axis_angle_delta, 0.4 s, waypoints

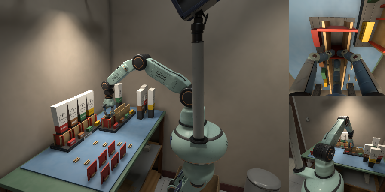R 599 -122 103, -1 -5 -100, 87 -49 2, 15, tips 0 -14 147, 8 4 147, -20 11 146. Base. Camera -99 1114 693, 31 -91 -29, -95 -32 1

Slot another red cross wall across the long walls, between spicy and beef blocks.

position: 0.0 0.1 0.9; rotation: -0.26 0.89 -0.37 0.3; gripper: 1.7; thumb: 0.0 0.2 0.0; index: 0.0 0.6 0.0; middle: 0.0 0.0 0.0
